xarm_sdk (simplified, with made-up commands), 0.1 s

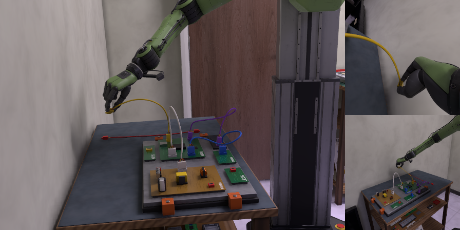R 340 -736 958, 7 -43 -90, 85 -45 28, 5, tips 15 34 124, 16 62 125, 7 45 62, -10 43 56. Base. Camera 1544 -376 1271, -96 -12 -27, -11 99 -5
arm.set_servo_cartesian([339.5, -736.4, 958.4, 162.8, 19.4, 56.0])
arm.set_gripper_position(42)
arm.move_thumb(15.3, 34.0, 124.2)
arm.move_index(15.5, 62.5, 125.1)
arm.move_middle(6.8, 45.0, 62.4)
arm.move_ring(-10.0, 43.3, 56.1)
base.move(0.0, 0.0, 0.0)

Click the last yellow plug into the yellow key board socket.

arm.set_servo_cartesian([344.0, -736.3, 956.8, 163.1, 19.5, 56.1])
arm.set_gripper_position(0)
arm.move_thumb(17.2, 50.3, 118.9)
arm.move_index(18.3, 45.6, 119.1)
arm.move_ring(-9.9, 43.3, 56.1)
base.move(-3.3, 0.0, 0.2)
